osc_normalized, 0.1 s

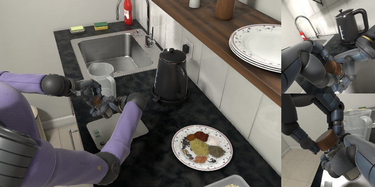R 503 -119 98, -51 60 -61, 76 65 0, 0, tips 17 30 102, 26 38 103, 7 38 103. L 515 -124 165, 24 -29 -93, -97 -10 -22, 30, tips 17 -10 106, 26 -56 107, 7 -56 107. Camera -152 -634 810, 72 34 -61, 42 -91 -1

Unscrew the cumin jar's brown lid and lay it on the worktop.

[0.000, 0.005, 0.001, 0.000, 0.000, 0.000, 1.00, 0.000, 0.000, 0.000, 0.000, 0.000, 0.000, 0.000, 0.000, 0.000, 0.006, 0.003, -0.001, 0.004, 0.001, 0.012, 0.63, 0.000, 0.000, 0.000, 0.000, 0.000, 0.000, 0.000, 0.000, 0.000]
